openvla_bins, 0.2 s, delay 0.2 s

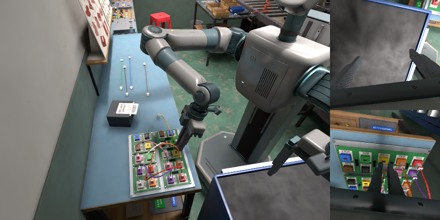R 59 148 757, -30 77 56, 16 62 -77, 13. L 312 200 431, 1 72 70, -47 -61 63, 128. Base. Camera 1509, -1 -72 -70

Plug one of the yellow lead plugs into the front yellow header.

128 128 128 129 128 128 0 128 128 128 128 128 128 255 128 128 128
